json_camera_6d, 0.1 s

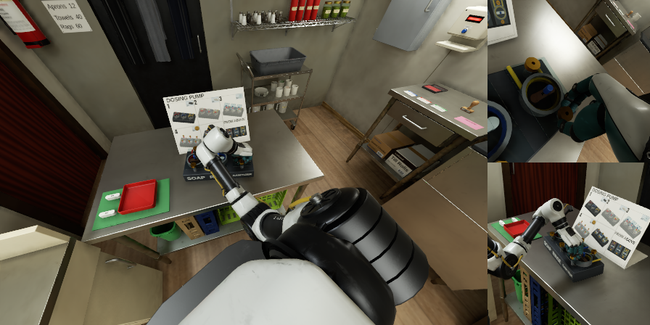R -10 -8 757, 0 64 77, 85 -41 34, 18, tips 15 29 124, 24 63 125, 6 63 125, -10 40 64, -21 39 57. Base. Head -40 50. Camera 682, 0 -64 -77
{"arm": {"position": [-0.010, -0.008, 0.757], "rotation": [-0.532, -0.650, 0.543, 0.847, -0.408, 0.341], "gripper": 0.018, "thumb": [0.015, 0.029, 0.124], "index": [0.024, 0.063, 0.125], "middle": [0.006, 0.063, 0.125], "ring": [-0.010, 0.040, 0.064], "little": [-0.021, 0.039, 0.057]}, "base": [0.000, 0.000, 0.000], "head": [-0.698, 0.872]}

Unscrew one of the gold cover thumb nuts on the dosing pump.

{"arm": {"position": [-0.010, -0.008, 0.757], "rotation": [-0.702, -0.546, 0.457, 0.712, -0.538, 0.451], "gripper": 0.003, "thumb": [0.017, 0.049, 0.117], "index": [0.023, 0.056, 0.122], "middle": [0.006, 0.054, 0.121], "ring": [-0.010, 0.040, 0.061], "little": [-0.020, 0.040, 0.054]}, "base": [0.000, 0.000, 0.000], "head": [-0.697, 0.872]}
